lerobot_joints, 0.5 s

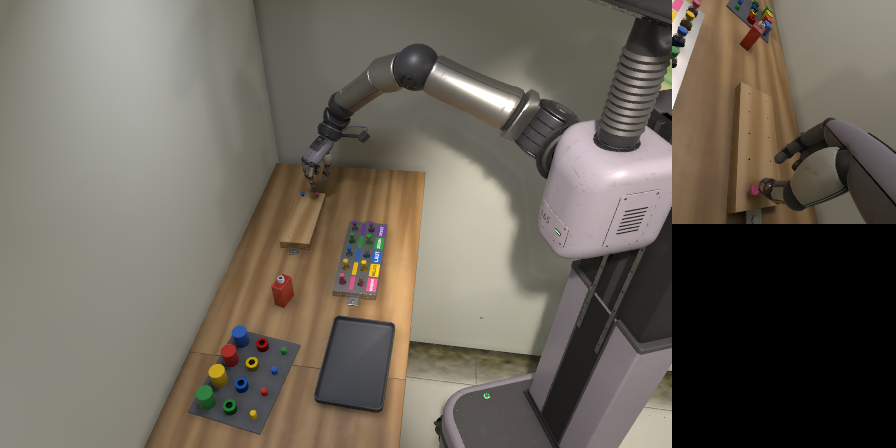R joints 119 30 -39 71 -105 61 60, 487 -464 88, 3 2 -100, 88 48 4, 11, tips 12 23 104, 13 56 106, 6 36 62, -8 34 55. Torso joints 817. Base. Camera 611 619 889, -11 -74 -66, -98 20 -6
{"j1.pos": 118.9, "j2.pos": 30.3, "j3.pos": -39.3, "j4.pos": 71.0, "j5.pos": -105.3, "j6.pos": 61.1, "j7.pos": 60.1, "grip.pos": 14, "thumb_x.pos": 12.4, "thumb_y.pos": 22.8, "thumb_z.pos": 104.4, "index_x.pos": 12.8, "index_y.pos": 56.4, "index_z.pos": 105.7, "middle_x.pos": 5.7, "middle_y.pos": 36.4, "middle_z.pos": 61.9, "ring_x.pos": -8.2, "ring_y.pos": 33.9, "ring_z.pos": 55.0, "t1.pos": 817.2, "forward.pos": 0.0, "left.pos": 0.0, "turn_left.pos": 0.0}

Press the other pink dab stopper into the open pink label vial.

{"j1.pos": 113.6, "j2.pos": 33.3, "j3.pos": -37.7, "j4.pos": 62.6, "j5.pos": -105.9, "j6.pos": 63.6, "j7.pos": 62.1, "grip.pos": 13, "thumb_x.pos": 12.4, "thumb_y.pos": 22.9, "thumb_z.pos": 104.4, "index_x.pos": 12.4, "index_y.pos": 57.0, "index_z.pos": 105.7, "middle_x.pos": 5.7, "middle_y.pos": 36.5, "middle_z.pos": 62.0, "ring_x.pos": -8.2, "ring_y.pos": 33.7, "ring_z.pos": 54.4, "t1.pos": 817.2, "forward.pos": 0.0, "left.pos": 0.0, "turn_left.pos": 0.0}
